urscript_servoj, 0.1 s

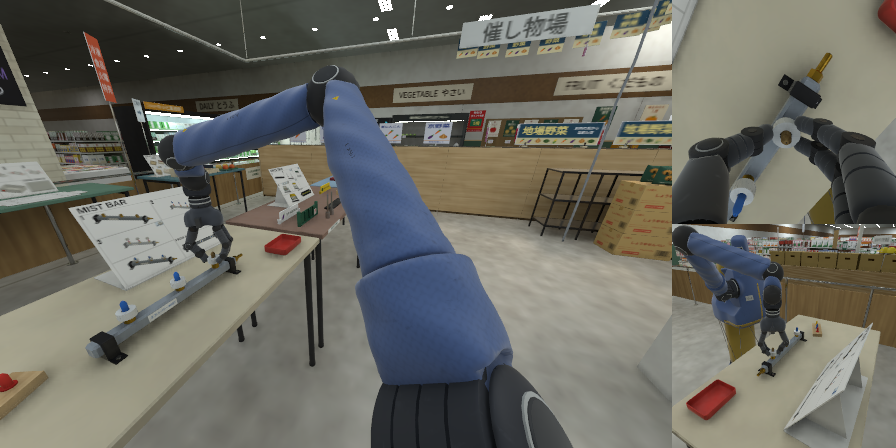R joints 138 34 -147 90 -66 38 -89, 831 -408 93, 0 0 -100, -73 -69 0, 25, tips 0 -24 176, 15 22 177, -15 24 178. Torso joints 460. Camera 109 -84 466, 52 -78 -36, -83 -56 0
servoj([2.4122, 0.5932, -2.5578, 1.5635, -1.1526, 0.6614, -1.5601])
rq_move(214)
set_thumb([0.000, -0.024, 0.176])
set_index([0.015, 0.022, 0.177])
set_middle([-0.015, 0.024, 0.178])
set_torso([0.460])

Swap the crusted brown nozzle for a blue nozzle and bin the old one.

servoj([2.4172, 0.5897, -2.5607, 1.5659, -1.1496, 0.6662, -1.9836])
rq_move(238)
set_thumb([0.000, -0.014, 0.172])
set_index([0.015, 0.016, 0.175])
set_middle([-0.015, 0.016, 0.176])
